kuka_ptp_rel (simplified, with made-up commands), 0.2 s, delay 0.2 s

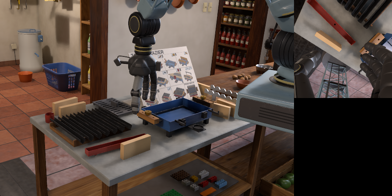R joints -57 34 -45 127 41 34 52, 541 153 190, 1 -4 -100, 33 -94 4, 107, tips 0 -71 176, 30 61 178, 0 60 178, -30 60 178. Torso joints 629. Base. Camera -73 1109 599, 49 -80 -33, -84 -54 5

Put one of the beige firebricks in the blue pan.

PTP_REL {A1 3.45, A2 0.35, A3 6.56, A4 0.19, A5 -1.84, A6 -4.00, A7 -13.12}
GRIP(76.9)
SET_thumb({thumb_x 0.0, thumb_y 5.8, thumb_z 0.0})
SET_index({index_x 0.0, index_y -7.2, index_z 0.0})
SET_middle({middle_x 0.0, middle_y -7.3, middle_z 0.0})
SET_ring({ring_x 0.0, ring_y -6.7, ring_z 0.0})
